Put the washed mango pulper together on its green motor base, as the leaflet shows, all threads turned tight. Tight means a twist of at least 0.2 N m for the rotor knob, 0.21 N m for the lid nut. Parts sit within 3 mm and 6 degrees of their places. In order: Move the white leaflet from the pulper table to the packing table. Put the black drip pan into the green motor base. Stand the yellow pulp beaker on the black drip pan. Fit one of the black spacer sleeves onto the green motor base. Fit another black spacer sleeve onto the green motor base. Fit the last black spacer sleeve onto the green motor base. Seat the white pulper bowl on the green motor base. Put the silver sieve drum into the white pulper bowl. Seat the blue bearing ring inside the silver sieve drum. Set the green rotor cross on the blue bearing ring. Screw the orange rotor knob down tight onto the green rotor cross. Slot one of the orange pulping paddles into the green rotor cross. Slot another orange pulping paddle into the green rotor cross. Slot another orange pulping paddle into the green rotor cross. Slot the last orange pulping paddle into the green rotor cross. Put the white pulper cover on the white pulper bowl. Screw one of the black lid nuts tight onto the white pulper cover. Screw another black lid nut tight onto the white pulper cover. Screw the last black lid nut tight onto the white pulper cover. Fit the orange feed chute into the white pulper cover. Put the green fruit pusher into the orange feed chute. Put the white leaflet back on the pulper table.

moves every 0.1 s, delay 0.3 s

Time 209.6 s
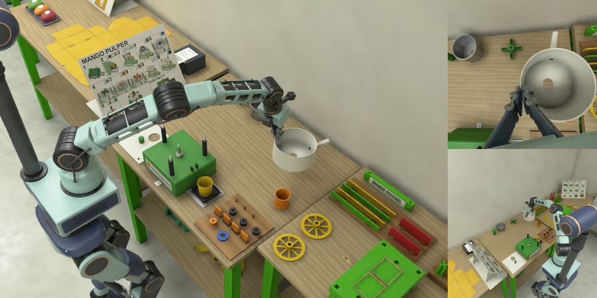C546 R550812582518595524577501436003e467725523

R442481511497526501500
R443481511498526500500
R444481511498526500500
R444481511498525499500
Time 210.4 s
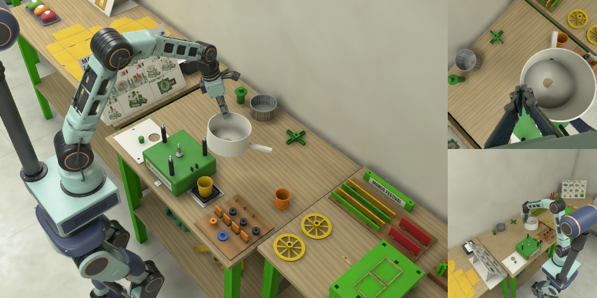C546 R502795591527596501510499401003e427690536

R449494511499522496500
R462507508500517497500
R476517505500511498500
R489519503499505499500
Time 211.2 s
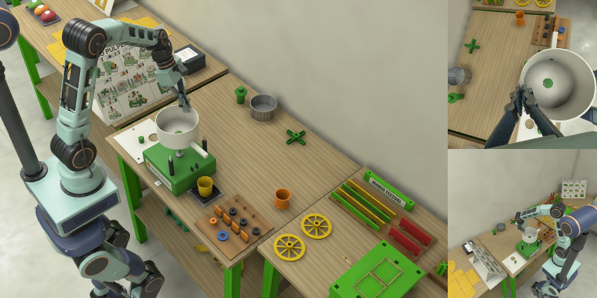C546 R468795597532594486459501409003e409684541

R500499501499500500500
hold
hold
R499506499500501500500
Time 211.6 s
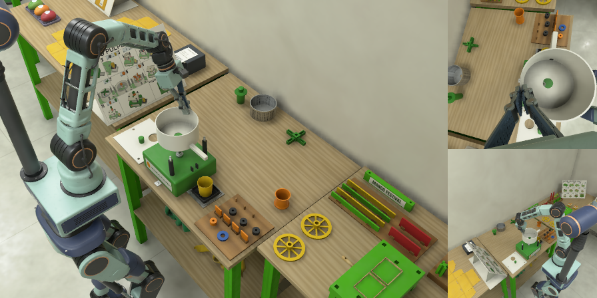C546 R468797597532594486459501409003e410685541

R499514499500502500500
R499521500
R500523501
R500525500
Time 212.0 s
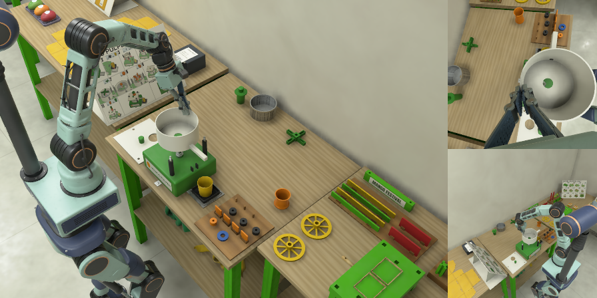C546 R468799597532594486458501409003e410685542

R499526499
R500524500
R500522500
R499517500
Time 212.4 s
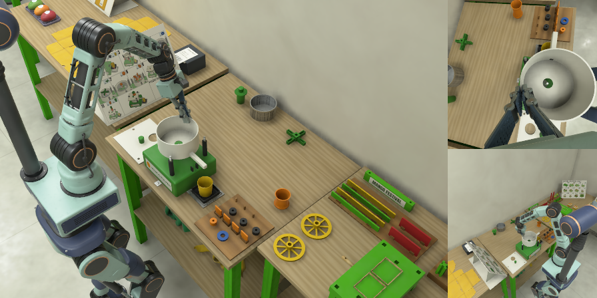C546 R468809597532594486457501410003e414688547

R499511500
R500510500
R500512499
R500511500
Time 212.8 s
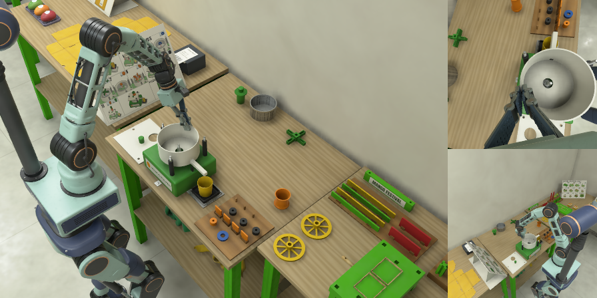C546 R468818597531594486457501410003e417691552

R500509500
hold
R499501500
hold
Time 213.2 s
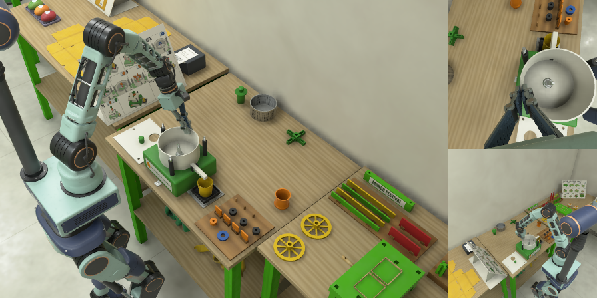C546 R468823597531594486457501410003e418692554

hold
R500502500500500500512
hold
hold
R500500500
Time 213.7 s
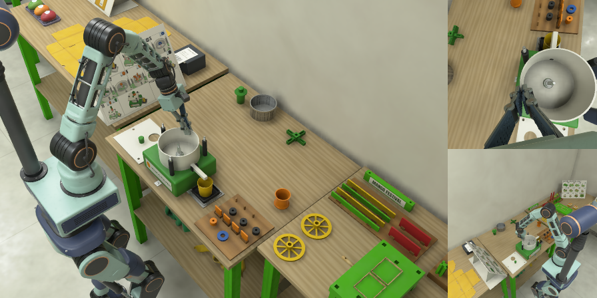C546 R468824597532594486457501410003e419693555

hold
hold
R500494500
R500483500
R503472502501501500500
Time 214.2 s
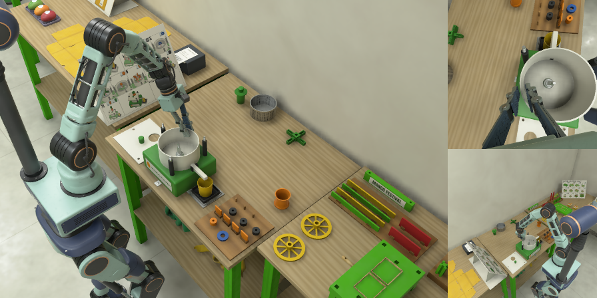C546 R468824597532594486457501410018e419693555

R507467506503504500500e495491483
R518473516508509499540e502496488
R532487527515516498540
R543501536520521498540
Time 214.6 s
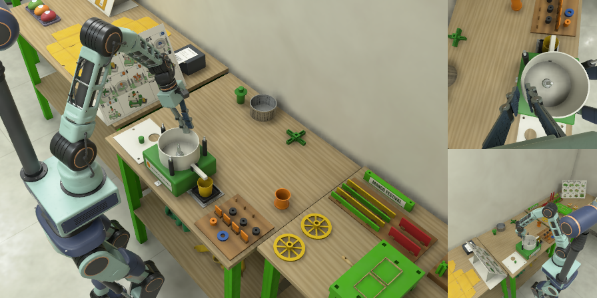C546 R468817597532594487457502410018e417690551

R549511541523524499540
R550515543525525500540
R551516543526525501540
R551517543526525503540
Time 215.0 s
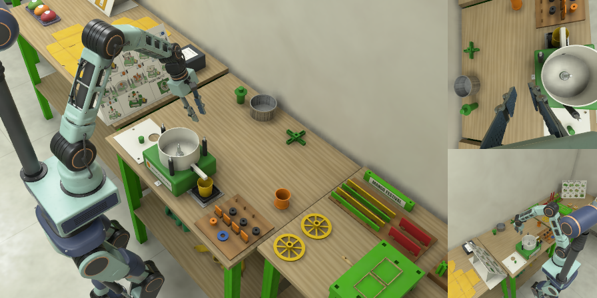C546 R481811608532595499438519424040e421692550

R551517543526524505540e538532508
R550517544526524506540e540536505
R551517544526524507528e541542503
R550518544526523509500e539547502
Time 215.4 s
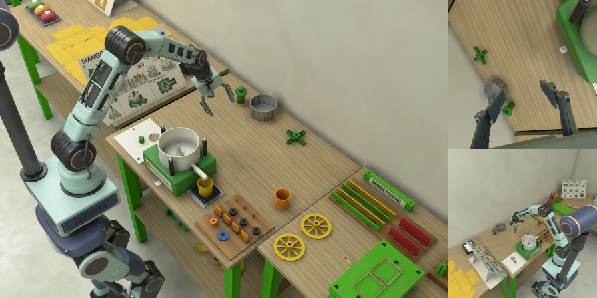C546 R502817627532592521415538463096e434702557

R551518544527522511500e539555501
R548520542526520511500e536561501
R544523538523518511500e530568503
R535527530519514509500
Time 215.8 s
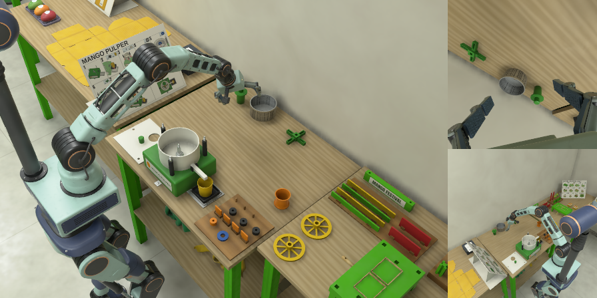C546 R524824646532585542405531509138e451721560

R523531520513510506500
R513529511508506503500
R504523506504502501500
R501515502
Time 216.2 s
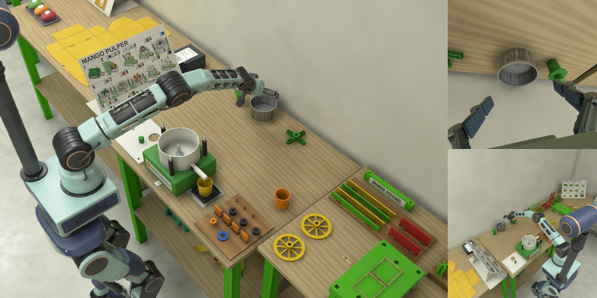C546 R542834662531574560409506541138e464749562

hold
hold
R499500500
hold
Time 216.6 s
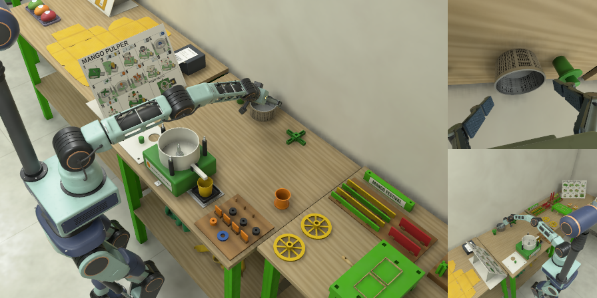C546 R546843665532571563411500545138e465762564

hold
R500505500
R500509500501500500460
R500507500501500500460
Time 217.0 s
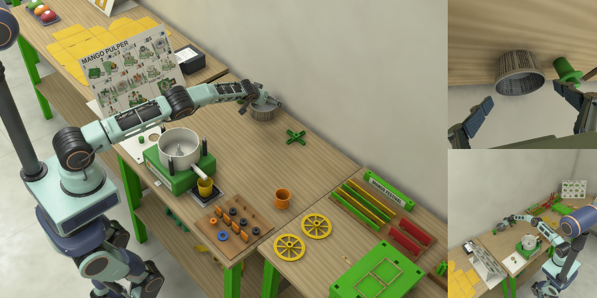C546 R546844665532571563411500545138e465762564

R500502500501500499460
R500501500500500500460
R500501500500500500460
R500501500500500500490
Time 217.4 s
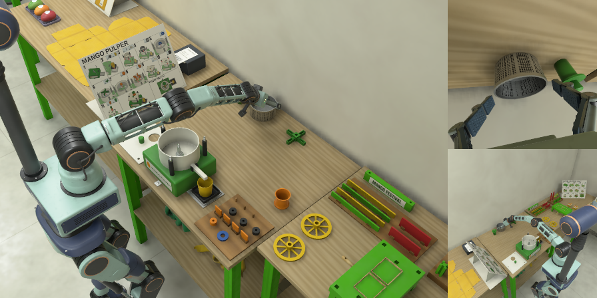C546 R546846665532570564411500545130e465764563

R500501500500500500490
R500501500500500500490
hold
hold
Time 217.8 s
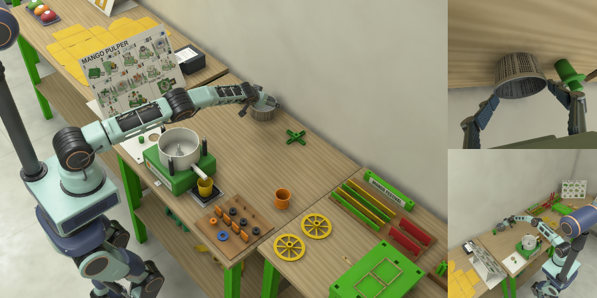C546 R546846665533570564411500545117e465764563

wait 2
R500490500
R499477499499500500500
R495460494498498500500
R488452488495493500500
R479454478492487500500
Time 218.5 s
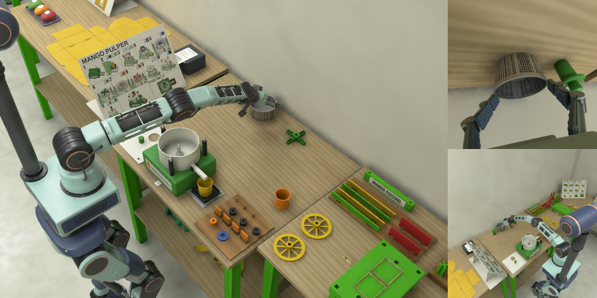C546 R545845665532570564411500545117e465763563

R469460469489482500500
R462470463488478500500e498457468
R459477460488476501500
R457482458489474502500
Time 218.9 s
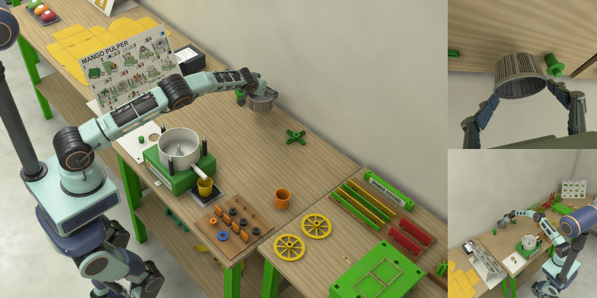C546 R540827660527574562407504536117e464744558

R456483458490472503500
R456484458492472503500
R456483458494472504500
R456482458495472505500e498488472
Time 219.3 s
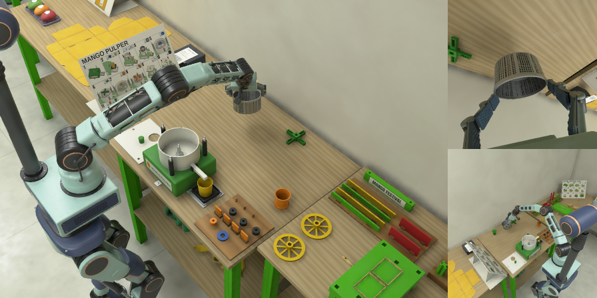C546 R524817643508584554400508502117e463726544

R457483458496471506500
R458484458498472506500
R456483458500472507500
R456482458502472508500e498495474
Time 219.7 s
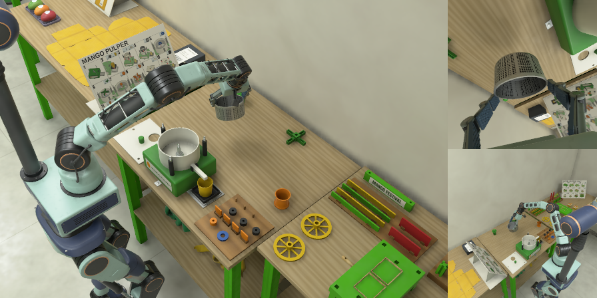C546 R505810625485588544407503462117e461718532

R457482457504472509500e500497474
R458482457505473510500e499498475
R457483458506473510500e499499476
R459489461507475510500e500503477
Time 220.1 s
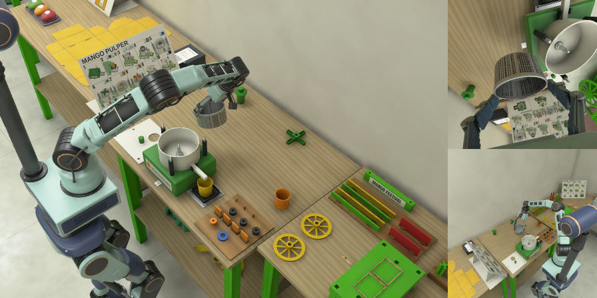C546 R487803606462587532430496428117e459714521

R463496464507478510500
R472508472506484509500
R482517482504490506500
R491519492502494504500
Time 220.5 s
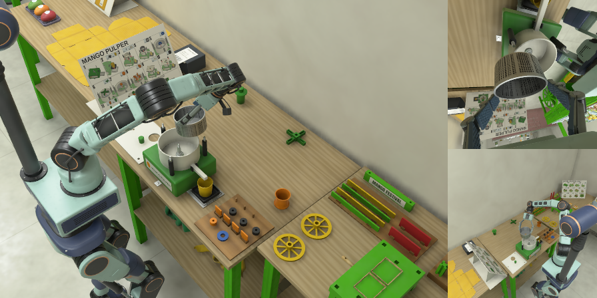C546 R469797588441578521463497407117e458712510

R497515498501498501500
R500509500
hold
hold
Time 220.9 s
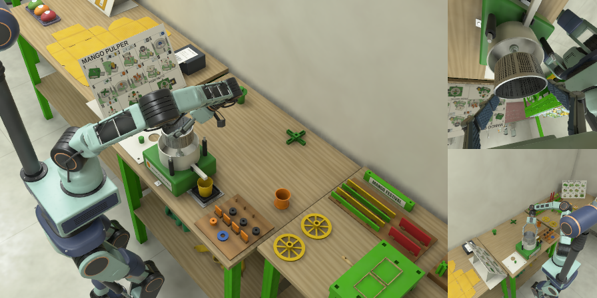C546 R460803580431571515479500402117e461717506

hold
R500506500
R500513499500500501500
R500518499e508513499
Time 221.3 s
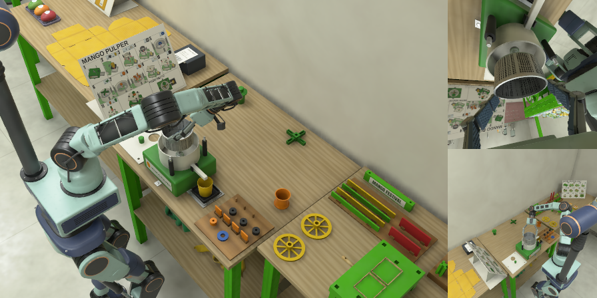C546 R460805580431571515479500402117e461718506

R500521500e509514499
R500523500
R500523500
R500519500
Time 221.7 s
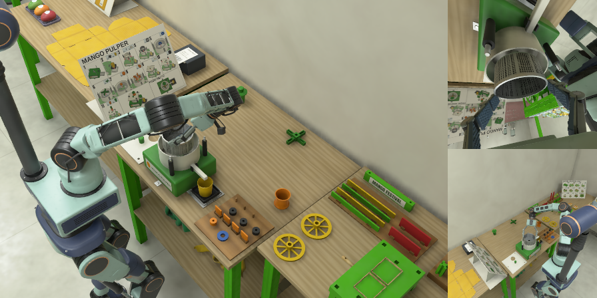C546 R460811579430570515479500402117e463721506

R500514499
R500510500
R500508500
hold
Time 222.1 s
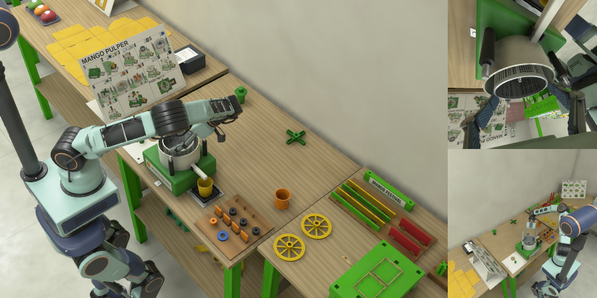C546 R460820579430570515479500402117e467726506

hold
R500502500500500500510
R500502500500500500505
R500501500
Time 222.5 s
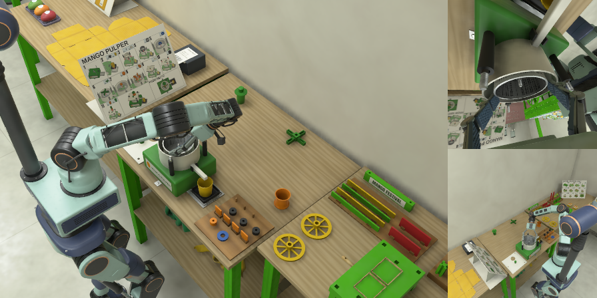C546 R460823579430570515479500402117e468728507

hold
hold
hold
R500498500
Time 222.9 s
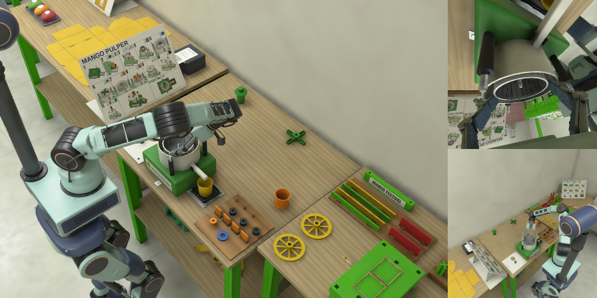C546 R460823579430570515479500402122e468728507

R500489500
R501479499
R503468495501498498500e488482492
R507463487503495495460e484478487
R513473474507491491460e482479481
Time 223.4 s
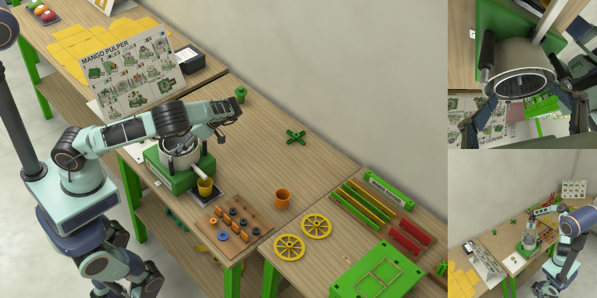C546 R460820579431570515479500402122e467727507

R520488462510486488460e483484475
R524506453511482485460e486491471
R527517449511479483460e487496468
R528523447510478483470e487500469
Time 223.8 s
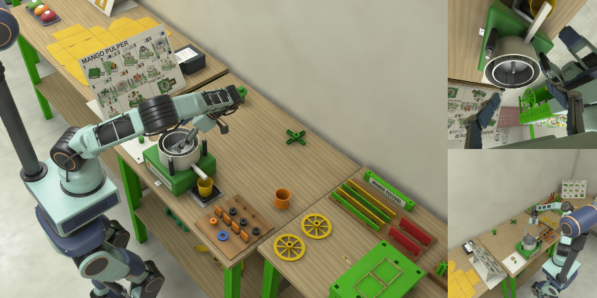C546 R465808571437576514490509401106e460717501

R528525447509478483500e487501470
R528526448507477483500e486502470
R527525449506476483500e486503471
R528525448505475483500e485505472
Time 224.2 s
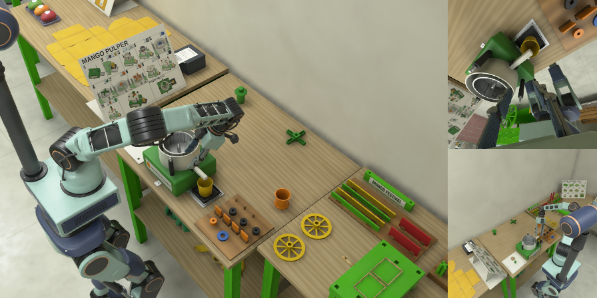C546 R477815549454588510525524406056e454715487

R528525447503475483500e484506472
R527525448501476484500e485507474
R527527450501476484500e486509475
R524529455500478486500e490511478
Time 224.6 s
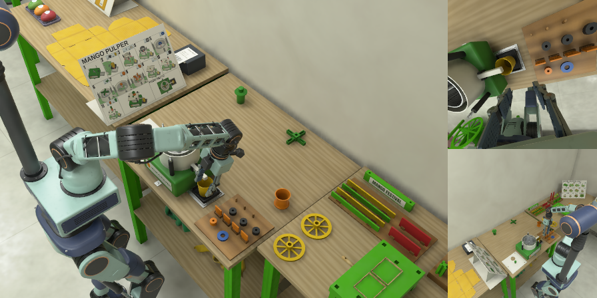C546 R489826526474596506562521424056e448717474

R520532461498481488500e494514482
R514532475498487492500
R508531485499492495500
R504524493
